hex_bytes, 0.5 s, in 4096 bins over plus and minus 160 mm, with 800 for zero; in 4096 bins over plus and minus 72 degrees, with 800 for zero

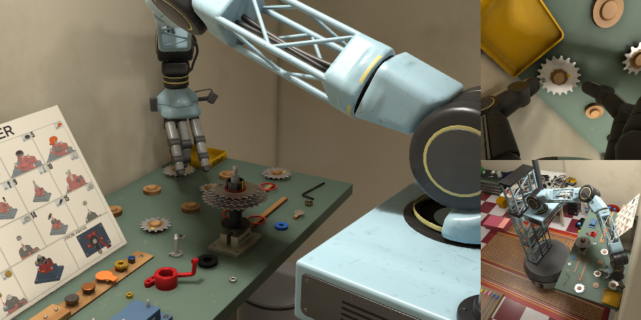R -152 566 1492, 0 100 1, 34 1 -94, 64, tips 0 -45 170, 30 125 157, 0 43 172, -30 125 157. Camera 618, 0 36 93, 100 0 0

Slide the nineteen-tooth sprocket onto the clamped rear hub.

7FF7F1862800800800938800800800800800800800800800800800800
